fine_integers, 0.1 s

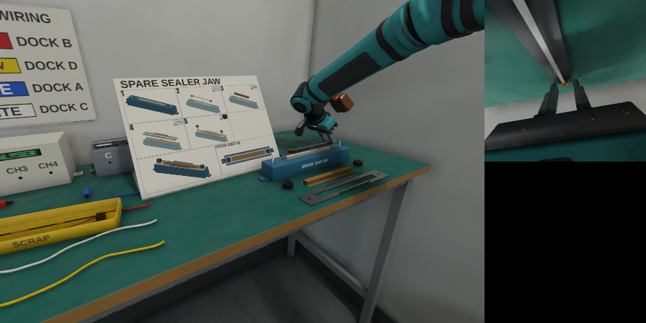R 729 -322 24, -7 -65 -75, 99 -11 0, 28. Camera 230 461 278, 76 -54 -37, -58 -81 -1
72947,-32194,2391,19147,17169,-7208,2820

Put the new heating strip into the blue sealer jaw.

72940,-32212,2130,19127,17163,-7205,2820
